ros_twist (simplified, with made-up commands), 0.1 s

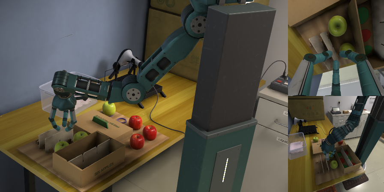R 383 365 855, 2 3 -100, -83 55 0, 24, tips 0 -20 153, 17 10 152, -17 10 153. Base. Camera -961 928 1714, 74 -52 -44, -54 -84 9

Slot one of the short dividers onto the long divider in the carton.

twist: {linear: {x: 0.062, y: 0.025, z: -0.009}, angular: {x: -0.06, y: 0.05, z: -0.38}}
gripper: {position: 0.024}
thumb: {thumb_x: 0.000, thumb_y: 0.000, thumb_z: 0.000}
index: {index_x: 0.000, index_y: 0.000, index_z: 0.000}
middle: {middle_x: 0.000, middle_y: 0.000, middle_z: 0.000}
cmd_vel: {linear: {x: 0.000, y: 0.000}, angular: {z: 0.00}}
